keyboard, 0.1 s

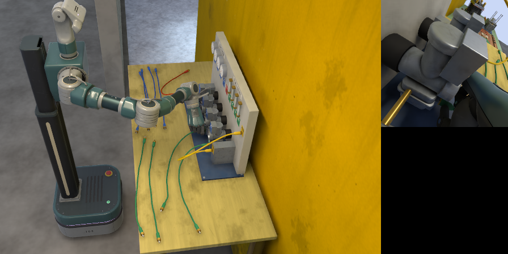R 111 1258 1317, 17 99 3, 17 0 -98, 0, tips 17 37 105, 19 57 108, 7 46 62, -10 43 56, -22 42 51. Base. Camera 1295, 3 68 73, 100 -5 0

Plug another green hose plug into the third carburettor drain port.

> a1 thumb -1 -9 6 index -2 9 7
